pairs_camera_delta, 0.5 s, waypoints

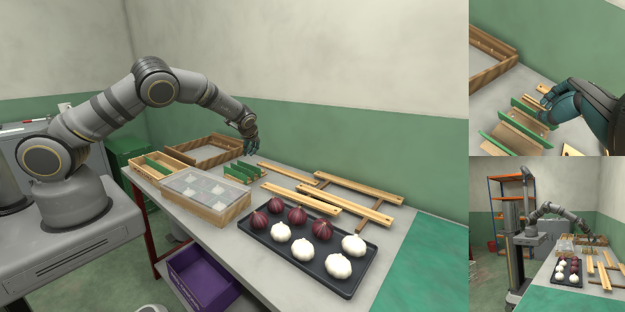R 54 -13 900, -25 78 57, 73 -23 64, 13, tips 12 27 105, 17 52 105, 3 52 105. Base. Camera 1204, -4 -92 -38

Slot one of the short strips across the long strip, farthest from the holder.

position x=+25 y=+27 z=+5 rotation rx=+4.1 ry=-0.4 rz=+0.6 grip=+1 thumb thumb_x=+0 thumb_y=+0 thumb_z=+0 index index_x=+0 index_y=+1 index_z=+0 middle middle_x=+0 middle_y=+0 middle_z=+0 | base forward=+0 left=+0 turn_left=+0.0
